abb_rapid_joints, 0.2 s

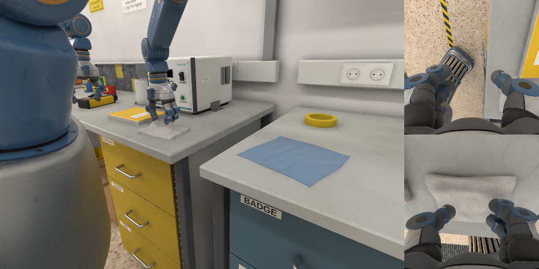R joints 24 59 24 83 125 -52 -23, 549 -234 934, 0 0 -100, -64 -77 0, 50, tips 0 -37 116, 16 35 117, -15 36 118. L joints 6 76 49 61 110 -84 1, 580 25 1013, -7 8 -99, 70 -71 -10, 60, tips 0 42 116, 16 -40 117, -15 -40 118. Torso joints 297. Camera -198 -318 1135, 93 -7 -35, -9 -100 -4
T_ROB_R: MoveAbsJ [24.2,59.0,24.1,82.6,125.1,-51.7,-22.6], vmax, fine, tool0;
T_ROB_R: g_MoveTo 50.1;
T_ROB_R: Set_thumb [0.0,-37.0,115.9];
T_ROB_R: Set_index [15.5,35.4,117.2];
T_ROB_R: Set_middle [-15.3,35.9,117.5];
T_ROB_L: MoveAbsJ [5.9,75.9,48.7,60.5,110.2,-83.8,0.6], vmax, fine, tool0;
T_ROB_L: g_MoveTo 60.1;
T_ROB_L: Set_thumb [0.0,42.5,115.9];
T_ROB_L: Set_index [15.7,-40.1,117.3];
T_ROB_L: Set_middle [-15.3,-40.3,117.6];
Set_torso [297.1];

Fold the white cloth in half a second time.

T_ROB_R: MoveAbsJ [23.9,61.7,22.8,81.9,123.3,-49.9,-21.6], vmax, fine, tool0;
T_ROB_R: g_MoveTo 50.7;
T_ROB_R: Set_thumb [0.0,-37.5,115.8];
T_ROB_R: Set_index [15.0,36.4,117.2];
T_ROB_R: Set_middle [-15.4,36.0,117.5];
T_ROB_L: g_MoveTo 60.4;
T_ROB_L: Set_thumb [0.0,42.7,115.9];
T_ROB_L: Set_index [15.7,-39.7,117.2];
T_ROB_L: Set_middle [-15.3,-40.4,117.4];
